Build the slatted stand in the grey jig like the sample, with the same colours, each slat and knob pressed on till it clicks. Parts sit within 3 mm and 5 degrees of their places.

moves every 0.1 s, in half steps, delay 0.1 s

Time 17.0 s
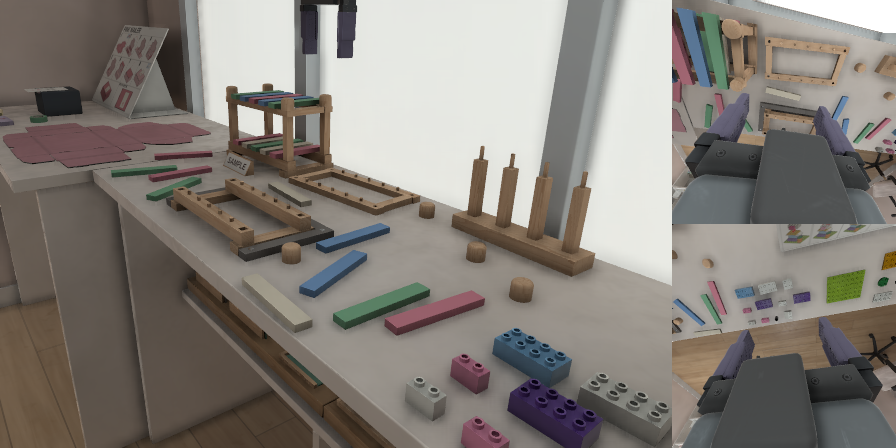C521 R567495333500600500561500421094e504387323 L494513503500600500561500421094e405455490

hold
B500495500
B501482500
B502468500
B503462500
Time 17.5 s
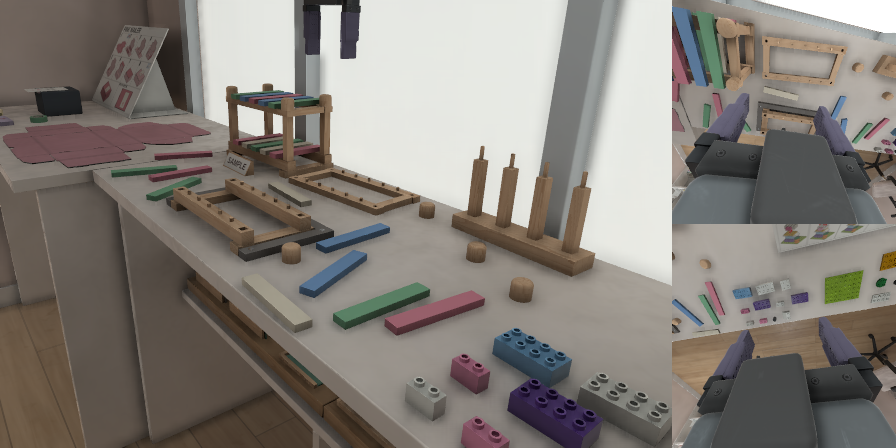C521 R571495327500600500561500421094e509387318 L499513498500600500561500421094e409455484

B502468500
B501484500
hold
hold
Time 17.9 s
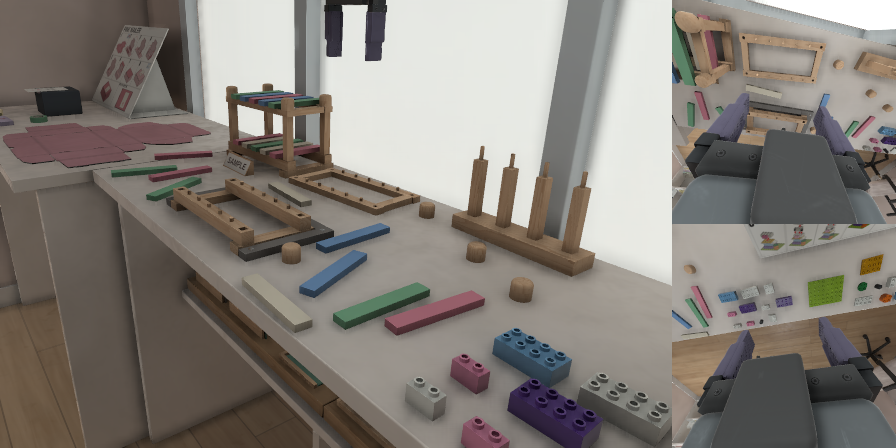C521 R577495320500600500561500421094e515387311 L505513491500600500561500421094e415455478

hold
hold
hold
hold
hold
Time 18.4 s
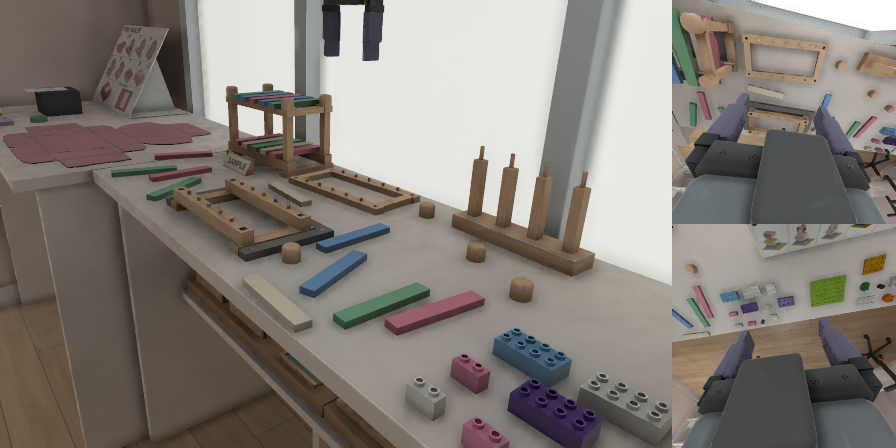C521 R577495321500600500561500421094e515387312 L504513492500600500561500421094e415455478

R500502500 L500502500
R500514500e500514500 L500514500e500514500
R500530500e500530500 L500530500e500532500
R500544500e500546500 L498544501e500542500
R500552500e498558501 L500552500e500542500
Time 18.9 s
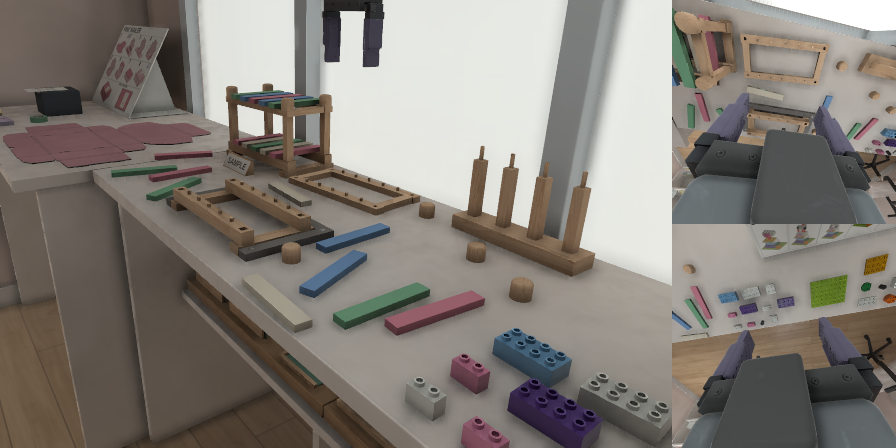C521 R577500321500600500561500421094e515393312 L504518492500600500561500421094e415461478

R501550502e498556501 L500550500e500540500
R500542500e500542500 L500540500e500540500
R502538499e500536500 L502536499e500540500
R500532500e502530499 L500534500e500540500
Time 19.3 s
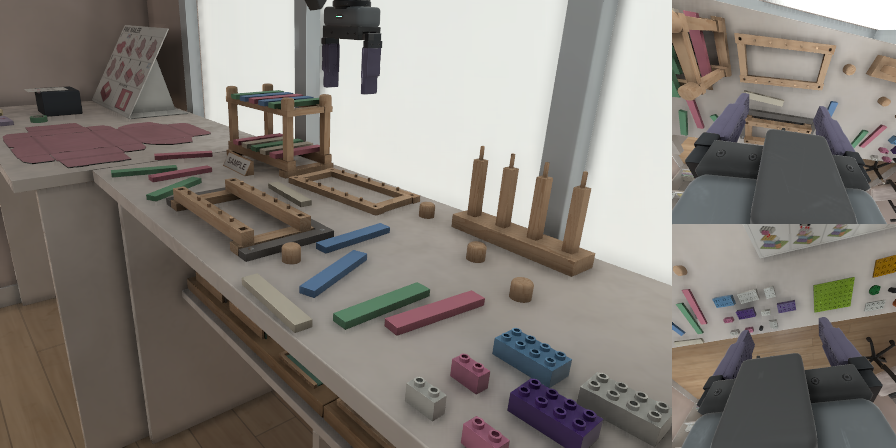C521 R577511321500600500561500421094e514404312 L505529492500600500561500421094e415469478

R498520501e504514498 L500520500e500534500
hold
R502498499
hold
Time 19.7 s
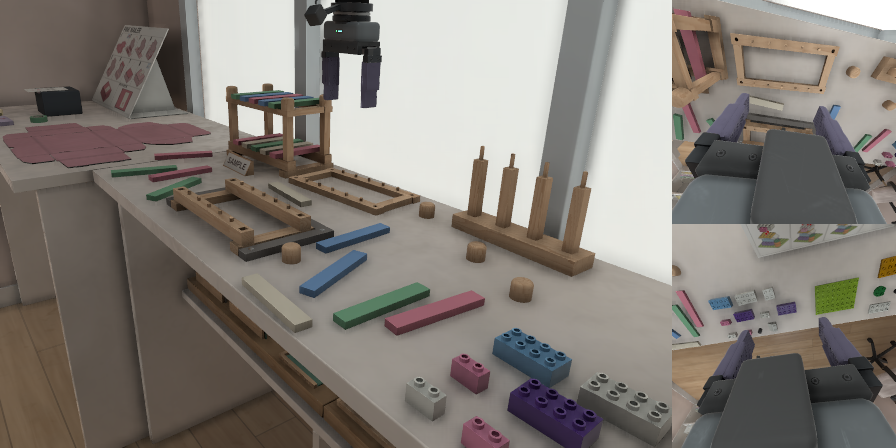C521 R577513321500600500561500421094e515405311 L505531491500600500561500421094e415474478

L498502501
R500502500500500500460 L498502501500500500460
R490508508500494500460 L496508500500510500460
R472522520500486500460 L486516497500524500460
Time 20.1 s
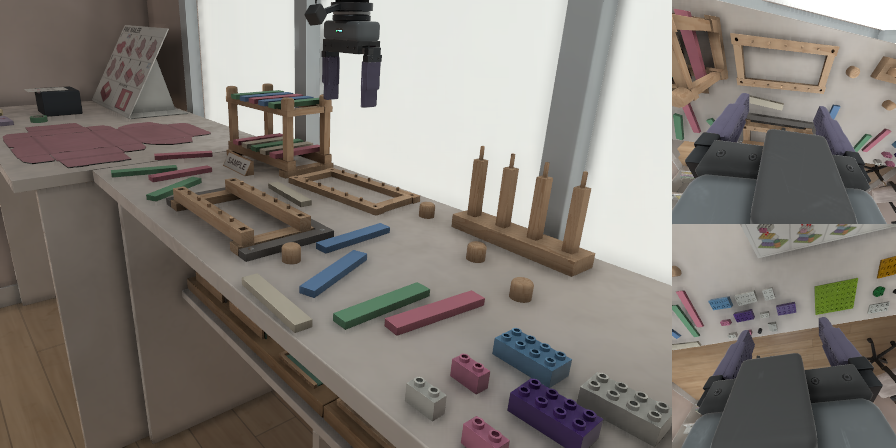C521 R577514321500600500561500421094e515405311 L504532492500600500560500420094e415474478

R452538535500478500500 L480522498500532500460
R436552545500470500500 L479526496500536500462
R430556550502466499500 L480524498500536500500
R426556552502466499460 L478524498500536500500
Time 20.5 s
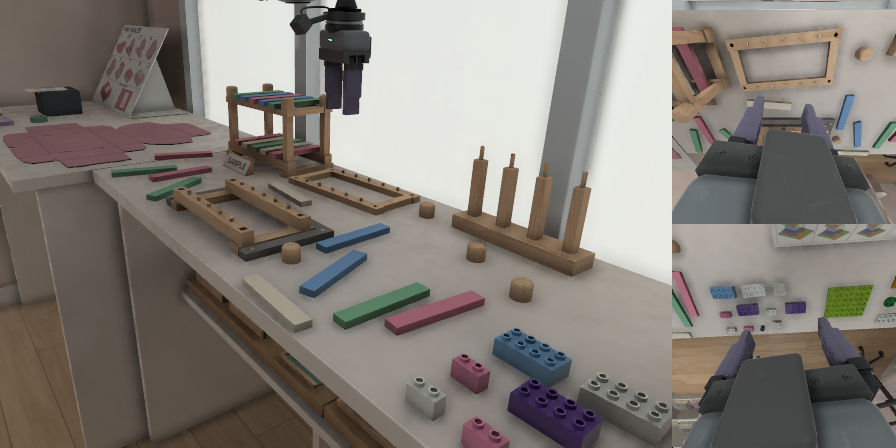C521 R565523329500600499575500434077e516400311 L500537491500600500538500408040e411475478

R428556551500466500468e481540490 L480526498500536500500
R428558551500466500500 L481526497500536500500
R431556552500464500500 L481524497500536500500
R428556551500464500500 L479524496500534500500
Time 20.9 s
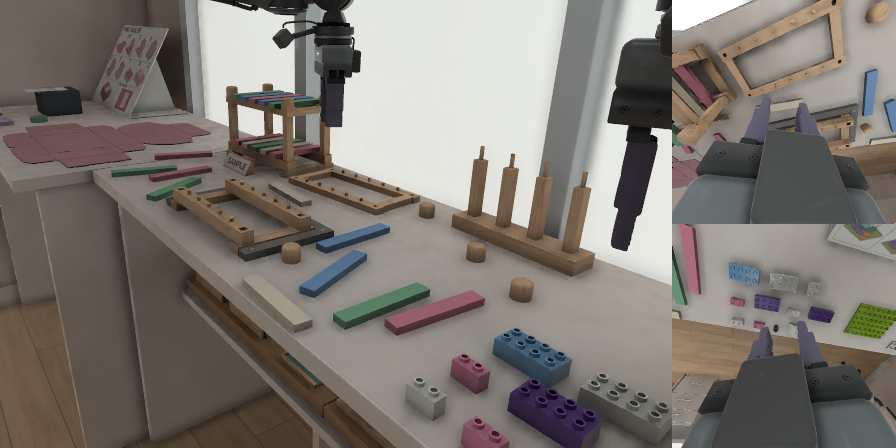C521 R549535340500600500590500456038e511411309 L496542490500600500511500401038e407476479

R427554554500466500500 L479524496500534500500
R424550552500466500500 L481524497500536500500
R425546554500466500500 L480524498500536500500
R422542553500466500500 L479524496500536500500
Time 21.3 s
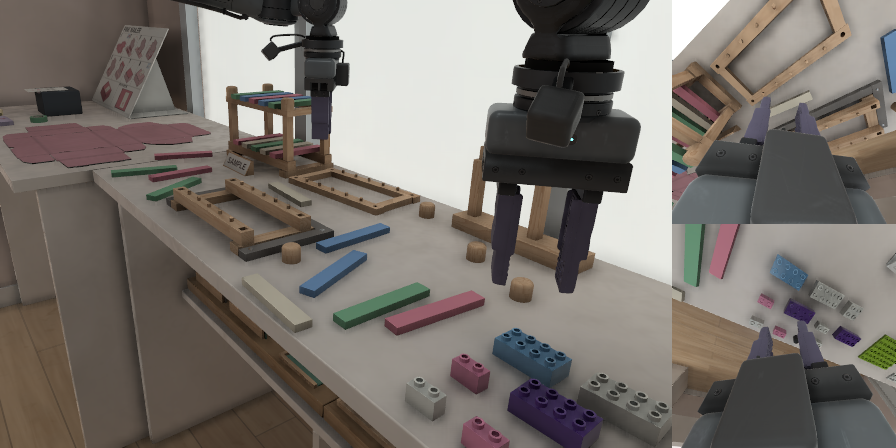C521 R533547352500600500598500482038e505423310 L492547489500600500484500401038e404477481

R419536557500466500500 L479524496500536500500
R420532558500464500500 L481524497498534501500
R420528558500464500500 L481524497498534501500
R418524557500466500500 L481524497500536500500
